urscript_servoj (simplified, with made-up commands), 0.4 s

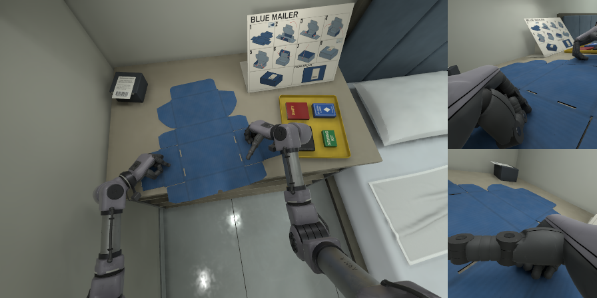R joints 12 2 93 39 -75 -22, 523 -157 808, -9 36 -93, 87 48 10, 39, tips 107 -15 71, 20 38 111, 5 40 109, -10 33 105, -27 40 98. L joints -5 15 104 65 -55 -26, 467 184 811, 10 -57 -81, -87 34 -35, 0, tips 21 -44 80, 21 -50 126, 5 -44 74, -11 -40 66, -27 -37 60. Torso joints 467. Base. Head -9 69. Camera 216 -8 1554, 36 -5 -93, -15 -99 0
right: servoj([0.2062, 0.0435, 1.6232, 0.6802, -1.3070, -0.3895])
right: rq_move(152)
right: set_thumb([0.107, -0.015, 0.071])
right: set_index([0.020, 0.038, 0.111])
right: set_middle([0.005, 0.040, 0.109])
right: set_ring([-0.010, 0.033, 0.105])
right: set_little([-0.027, 0.040, 0.098])
left: servoj([-0.0845, 0.2687, 1.8125, 1.1339, -0.9571, -0.4490])
left: rq_move(255)
left: set_thumb([0.021, -0.044, 0.080])
left: set_index([0.021, -0.050, 0.126])
left: set_middle([0.005, -0.044, 0.074])
left: set_ring([-0.011, -0.040, 0.066])
left: set_little([-0.027, -0.037, 0.060])
set_torso([0.467])
set_base([0.000, 0.000, 0.0000])
set_head([-0.1504, 1.2000])

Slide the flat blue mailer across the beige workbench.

right: servoj([-0.0784, 0.0658, 1.9330, 0.6492, -1.2729, -0.2619])
right: rq_move(153)
right: set_thumb([0.106, -0.018, 0.070])
right: set_index([0.020, 0.038, 0.112])
right: set_middle([0.005, 0.040, 0.110])
right: set_ring([-0.011, 0.040, 0.105])
left: servoj([-0.1801, 0.3262, 1.8929, 1.2303, -0.9971, -0.5101])
left: set_index([0.020, -0.043, 0.124])
left: set_middle([0.005, -0.043, 0.075])
set_base([0.000, 0.000, -0.0001])
set_head([-0.1486, 1.2000])
